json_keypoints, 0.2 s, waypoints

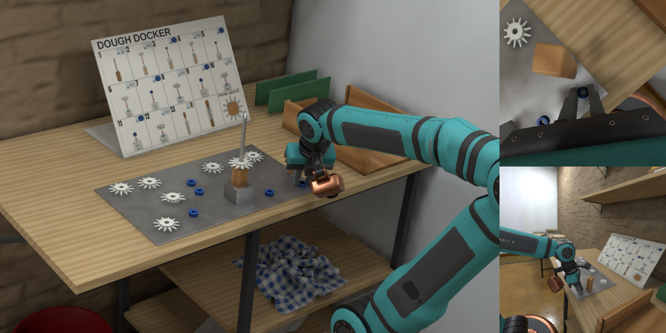R 384 -55 840, 35 -21 -91, -50 -87 0, 20. Camera -871 1191 1820, 67 -57 -48, -61 -79 8
{"arm": {"points": [342.1, -30.1, 949.7, 394.2, -37.5, 840.1, 374.3, -71.9, 840.2]}}

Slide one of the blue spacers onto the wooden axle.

{"arm": {"points": [343.0, -28.9, 972.8, 390.1, -44.7, 863.2, 380.1, -62.0, 863.2]}}
